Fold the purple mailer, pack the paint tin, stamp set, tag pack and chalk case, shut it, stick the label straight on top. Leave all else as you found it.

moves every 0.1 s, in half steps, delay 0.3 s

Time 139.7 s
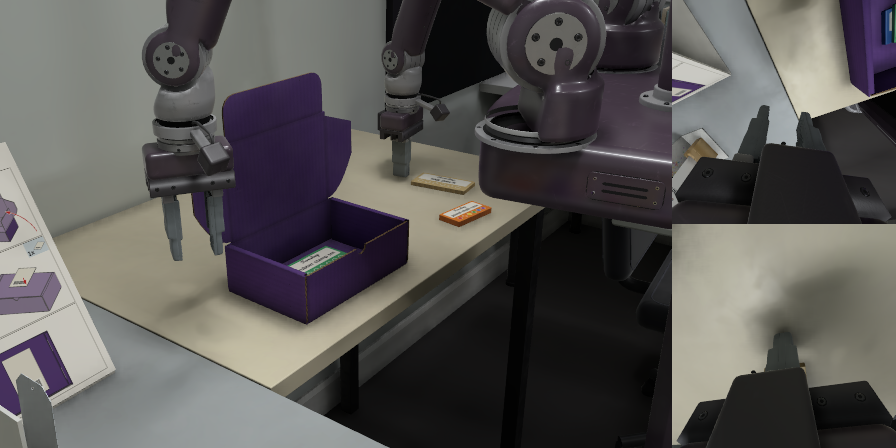C524 R533636617500600500551500586000e556517591 L459602459500600500595500531036e496485458

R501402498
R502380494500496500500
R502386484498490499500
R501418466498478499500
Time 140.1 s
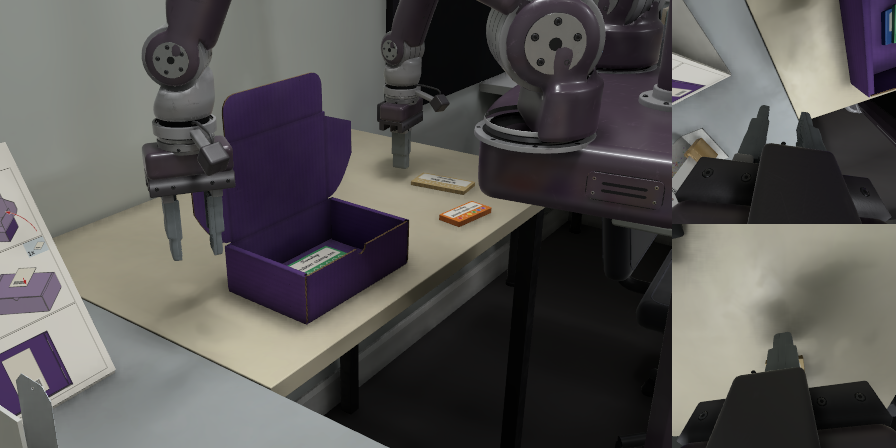C524 R533625617500600501551500586000e558509588 L459602459500600500595500531036e496485458

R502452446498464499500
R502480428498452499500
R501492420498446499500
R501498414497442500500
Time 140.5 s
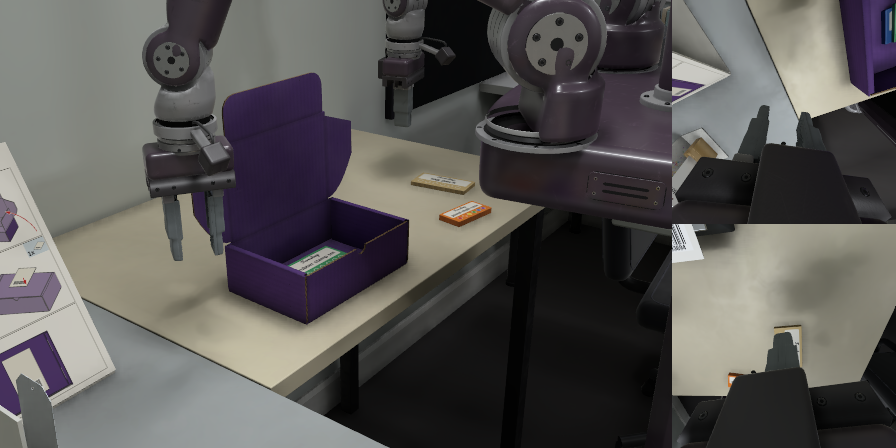C524 R533608611500600501540499592000e561496582 L460602459500600500595500531036e496485458

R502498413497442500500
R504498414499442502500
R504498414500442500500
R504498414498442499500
